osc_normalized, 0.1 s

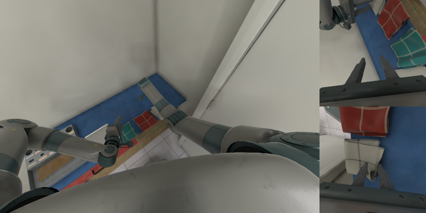R 625 -107 814, -7 -32 -94, 88 42 -21, 34. L 460 167 955, 85 -6 -53, -53 3 -85, 51. Base. Head -12 58. Camera 123 -12 1607, 51 -11 -85, -21 -98 0

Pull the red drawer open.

[0.002, 0.006, 0.057, 0.032, -0.054, 0.000, 0.47, 0.000, 0.000, 0.000, 0.000, 0.000, 0.000, 0.20, 0.000, 0.000, 0.000, 0.000, 0.000]
